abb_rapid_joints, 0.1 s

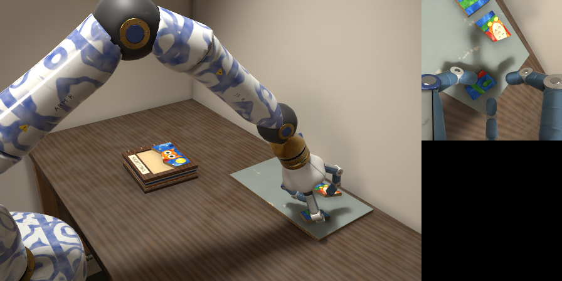R joints 14 45 2 88 1 16 58, 700 -133 43, 51 -9 -86, 25 -94 24, 49, tips 0 -33 133, 28 16 133, -28 16 133. Torso joints 533. Base. Camera 67 -632 596, 50 73 -46, 83 -56 1
MoveAbsJ [13.6,45.2,1.9,88.3,0.6,15.5,58.3], vmax, fine, tool0;
g_MoveTo 48.7;
Set_thumb [0.0,-32.7,133.3];
Set_index [27.7,15.8,133.2];
Set_middle [-28.3,15.8,133.1];
Set_torso [532.8];
Set_base [0.0,0.0,0.0];

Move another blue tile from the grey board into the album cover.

MoveAbsJ [14.1,46.8,3.0,82.3,-2.1,25.8,60.1], vmax, fine, tool0;
g_MoveTo 48.6;
Set_thumb [0.0,-33.6,133.3];
Set_index [28.0,15.9,133.3];
Set_middle [-28.5,15.8,133.1];
